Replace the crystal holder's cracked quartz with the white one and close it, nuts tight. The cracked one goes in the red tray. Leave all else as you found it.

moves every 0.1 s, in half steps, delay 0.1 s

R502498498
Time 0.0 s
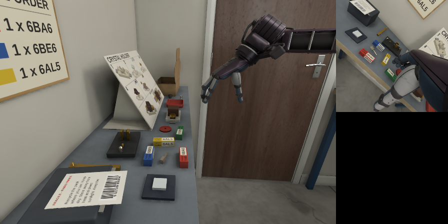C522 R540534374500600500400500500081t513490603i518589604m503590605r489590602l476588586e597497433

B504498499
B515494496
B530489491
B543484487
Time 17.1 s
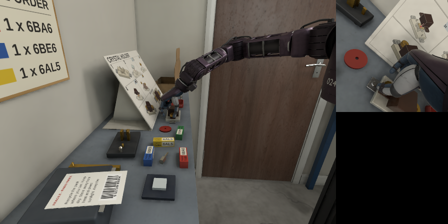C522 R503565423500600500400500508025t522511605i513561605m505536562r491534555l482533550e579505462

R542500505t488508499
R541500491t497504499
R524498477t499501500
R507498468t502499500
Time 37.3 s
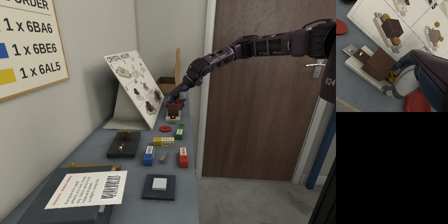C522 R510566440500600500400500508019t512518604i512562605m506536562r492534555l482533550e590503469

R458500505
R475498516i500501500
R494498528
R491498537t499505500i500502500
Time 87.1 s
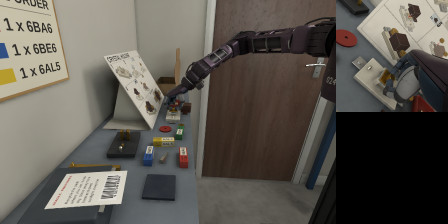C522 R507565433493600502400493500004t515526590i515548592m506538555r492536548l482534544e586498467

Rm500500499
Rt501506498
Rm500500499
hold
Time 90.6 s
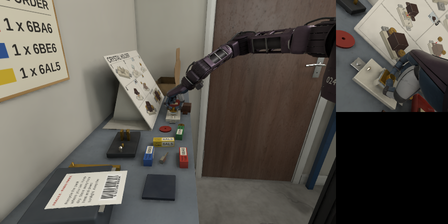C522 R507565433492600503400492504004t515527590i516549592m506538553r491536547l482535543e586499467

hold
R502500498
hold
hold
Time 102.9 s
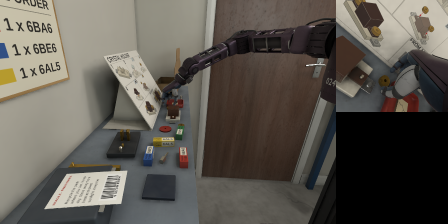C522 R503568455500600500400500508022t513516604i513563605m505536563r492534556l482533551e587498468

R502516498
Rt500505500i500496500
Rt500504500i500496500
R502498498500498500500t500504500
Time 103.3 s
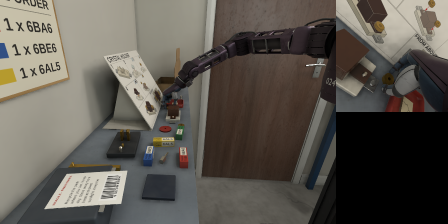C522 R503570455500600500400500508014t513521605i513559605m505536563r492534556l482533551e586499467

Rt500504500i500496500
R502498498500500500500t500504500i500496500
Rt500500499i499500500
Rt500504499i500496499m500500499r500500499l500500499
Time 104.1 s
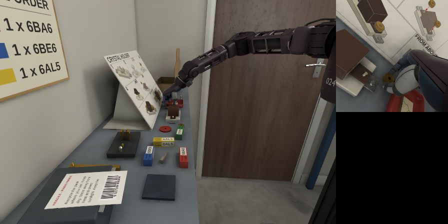C522 R503570455500600500400500508009t513525604i513556605m505536560r492534553l482533548e586499467

R502470498t501511497m500500497r500500498
R503452495500496500500r500500498l500500498
R504444491500490500500m500500497r500500498l500500498
R509452484500482500500
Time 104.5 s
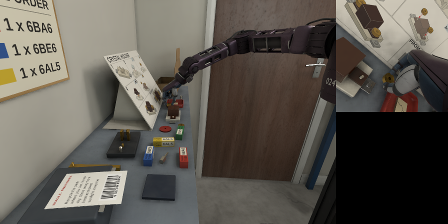C522 R503563455500600500400500505009t512525604i513556605m505536557r492534551l482533546e588496469

R513470473500470500500i502489497m500500498r500500498l500500498
R516488468500462500500m500500498r500500498
R515496464500458500500
R517500464500458500500
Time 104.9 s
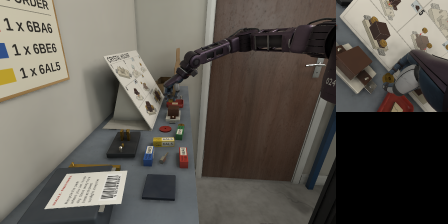C522 R505559450500600500401500483009t512525604i513556605m505537554r492534549l482533544e590496470

R517500464500458500500m500501499r500501499l500501499e500498502
R516504470500464500500
R511510477500474500500
R507518486500484500500
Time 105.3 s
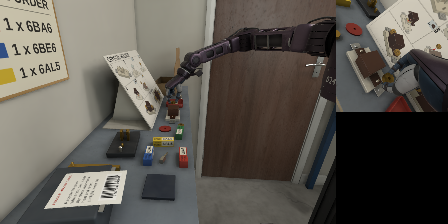C522 R508560444500600500408500460010t512525604i513556605m505537553r492534548l482534543e590496470

R503520493500492500500r499501499l500501499
R503518497
R502508498
hold
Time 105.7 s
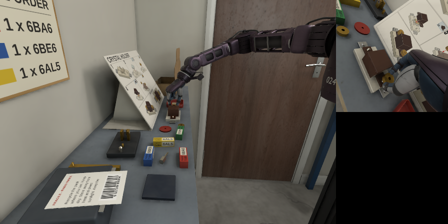C522 R508563444500600500410500457010t512525604i513556605m505537553r491535547l482535543e590497469

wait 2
R502500498
R501504496
R501506496
R502506498
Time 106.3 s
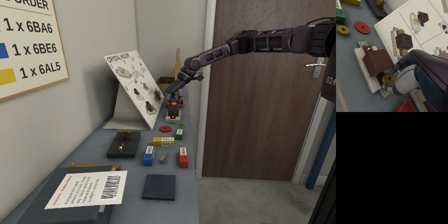C522 R508564443500600500410500457010t512525604i513556605m505537553r491535547l482535543e589498469

hold
R502502498500504500500
R502500498502528500500
R502500498502554498500
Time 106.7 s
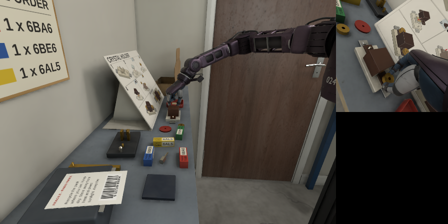C522 R508565443500600500407500462009t512525604i513556605m505537553r491535547l482535543e589497469

R503500497500574500500
R502500498500586500500
R502500498500594502500e488524492
R500498498500600502500
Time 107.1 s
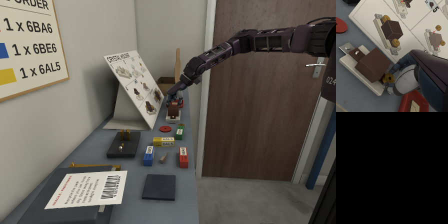C522 R508565443501600500401501514009t511525604i513556605m505537553r491535547l482535543e588498469

R500498498500592502500
R499494496500560500500
R501492496
Rt504512497r500501500
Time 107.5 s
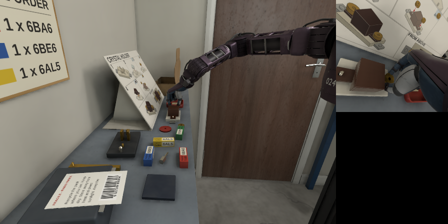C522 R508565443500600500416500554010t511524604i513555605m505537553r491535547l482535543e583501466

hold
hold
R501496496t502508498i501493498
R501500496500496502500t500502500i500498500
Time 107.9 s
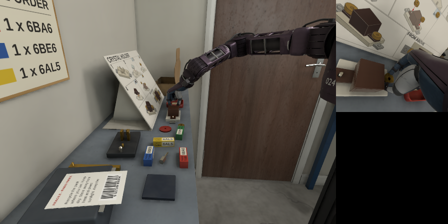C522 R508565443500600500416500554010t513524604i513556605m505537553r491536547l482535543e583500466

R501500496500472502500t499498500i500501500
R502500498500448500500t500496500i500503500
R502500500500432500500t500493500i500505500m500500501r500499501l500500501
R502500498500432500500i500505500m500499505l500499503e526488515
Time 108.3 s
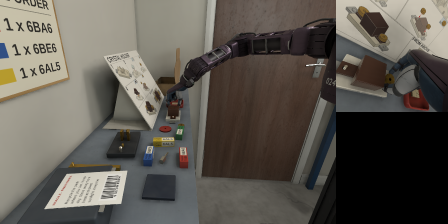C522 R508565443500600500404500529015t512520605i513559605m505537553r491536547l482535543e587500468

R500500490500452500500t501497500i500502500m500499506r500498505l501498503
R500502480m500499506r500499503l500499503
R514504481m500500505r500498504
R527502492r500500504l500500501
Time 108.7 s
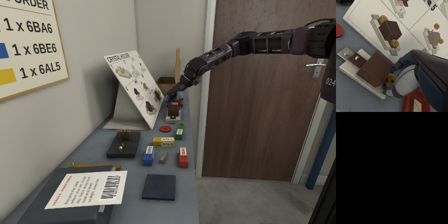C522 R508565440500600500400500508019t513517605i513561605m505536560r492534551l481533546e588499469

R523500513r500500504l501500501
R512500526l501500501
R511500534i499498500l500500501
R517500533i498495499l500500501
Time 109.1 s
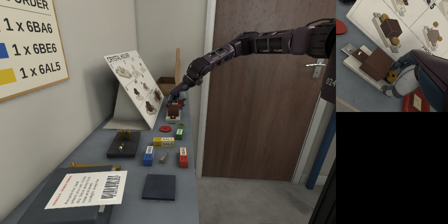C522 R511565444500600500400500508022t513517605i514567606m505536562r492534555l482533547e592499470

R502500528l500500501
R472500522i500491499l500500501
R442498508i500496500l500500501
R435498493i501500500l500500501
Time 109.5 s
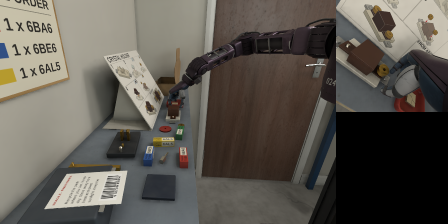C522 R507565449500600500400500508018t513517605i512560605m505536562r492534555l482533549e590499469

R465498479
R502498471
R512496463i500501500l501500501e500496500
R507498458t507501500e489496494
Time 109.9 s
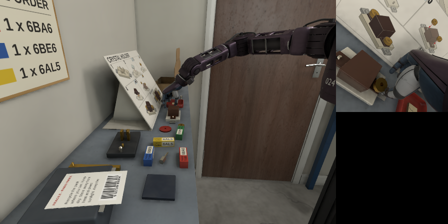C522 R504566445500600500400500508020t505517604i513561605m505536562r492534555l482533549e586500467

R512496461t510501500
R527496472t513506500
R539498490t511509499
R543500501t503504500
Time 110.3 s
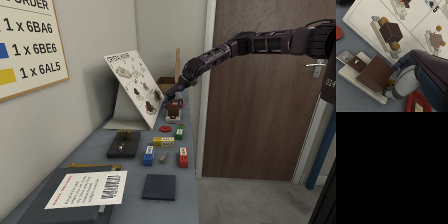C522 R508565440500600500400500508019t514518604i513561605m505536562r492534555l482533550e588499468

R529498512
R511498524t499499501
R511500532t497503500i500492499l500500499
R516500535t498508499i500486498m500500497r500500498l500500498
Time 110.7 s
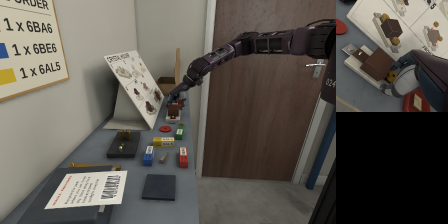C522 R511565443500600500400500508020t515519604i514567606m505536562r492534555l482533550e592499470

R500498531t499510498i501483497
R474498522r500500497l500500498
R444498506t499492501i500502500m500500502r500500502l500500501
R435500493r500500502
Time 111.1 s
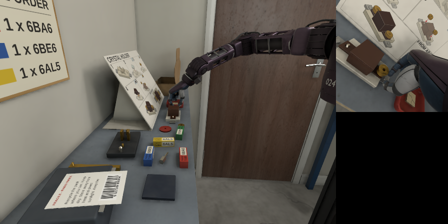C522 R507565448500600500400500508005t514527603i514552603m505536559r492534553l482533548e590499469

R465500481m500500502e468496482
R502498471m500500502r500500501
R514498462m500500501l500499501
R507498458
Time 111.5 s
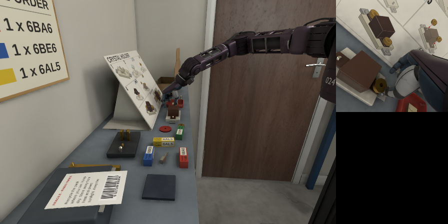C522 R504566445500600500400500508019t505517604i513561605m505536562r492534555l482533550e586499467

R514498462
R529496471t513504501
R540498487t512508500
R541500499t504504500
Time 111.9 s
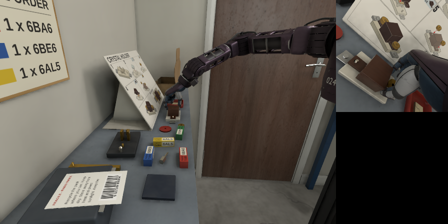C522 R508565440500600500400500508020t514517605i513561605m505536562r492534556l482532550e588499468

R528500515t501502500
R512498526t498500500
R511500532t497499500i499498500
R518500535i499495500
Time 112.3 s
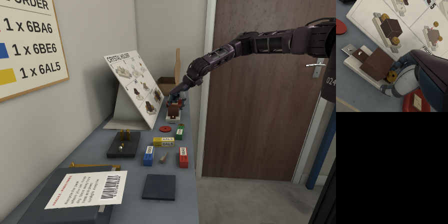C522 R511565444500600500400500508021t514518605i513567606m505536562r492534556l482532550e592499470

R502500528i499493500
R472498522i500491500
R442498506i500496500e455496479
R435498493i500500499e443496471
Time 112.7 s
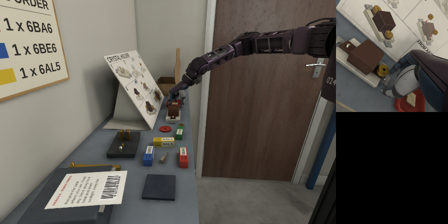C522 R507566448500600499400500508018t513517605i512559606m505536562r492534556l482532550e590499469

R465498481i500502500
R502498471i500502500
R512498463
R507498458t506502500
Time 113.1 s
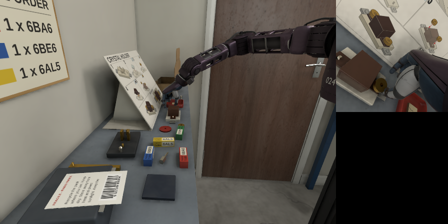C522 R504566445500600500400500508020t505516604i513561605m505536562r492534556l482532550e586499467

R512498463
R529498471t511507500
R540498487t511510500
R543500501t503504500
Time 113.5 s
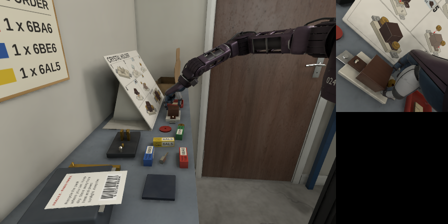C522 R508565440500600500400500508018t513518604i513561605m505536562r492534556l482532550e588499468

R528498515t502501500
R512498526t499499500
R511500532t498498500
R518500535i499495499
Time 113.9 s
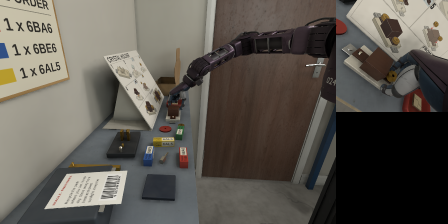C522 R511565444500600500400500508021t514519604i513567606m505536562r492534556l482532550e592499470

R500500529i499492499
R476498521i500491499
R470498511i500496500
Ri501500500
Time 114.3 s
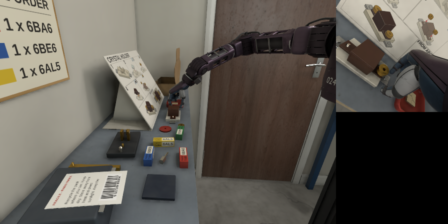C522 R509565449500600500400500508018t513517604i512560605m505536562r492534556l482532550e591499470

Ri500502500
hold
hold
R502498498
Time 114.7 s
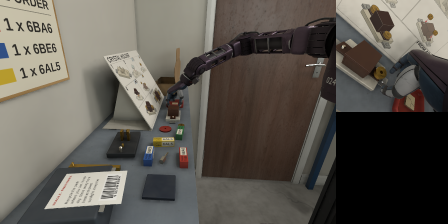C522 R508566449500600500400500508019t513517604i512561605m505536562r492534556l482532550e591499470

R495498497
R472498494e473492487
R452500488
R469498478
R500498471
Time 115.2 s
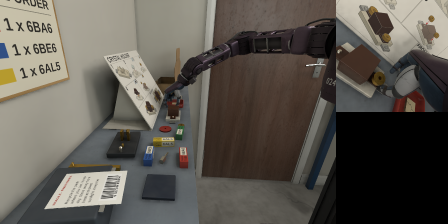C522 R503566448500600500400500508021t511516604i512562605m505536562r492534556l482532550e585498467

R512498461
R507498458t507502500
R514498460t508502501
R529498471t511507501
